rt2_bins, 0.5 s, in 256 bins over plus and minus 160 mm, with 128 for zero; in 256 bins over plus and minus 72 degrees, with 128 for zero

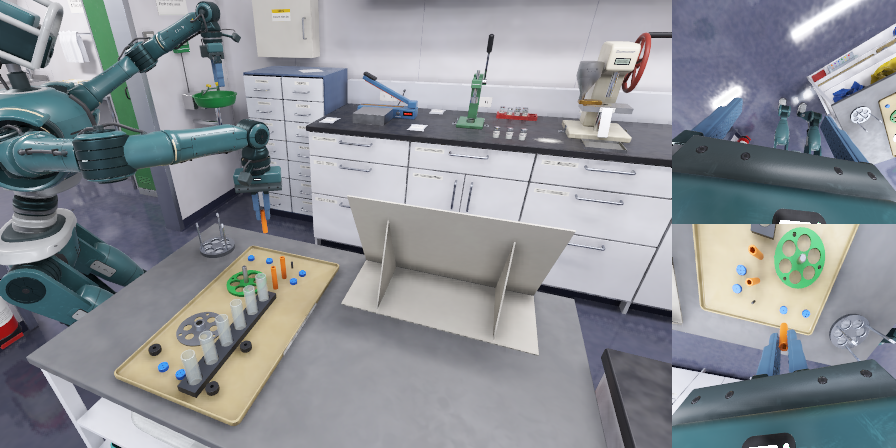R 528 -352 154, 1 0 -100, -96 27 0, 11. L 530 233 404, 0 0 -100, 0 -100 0, 110. Base. Camera 388 -1202 592, 33 81 -49, 92 -38 -2

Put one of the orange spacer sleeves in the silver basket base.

0 68 190 143 128 128 150 237 128 128 128 128 128 128 0 128 128 128
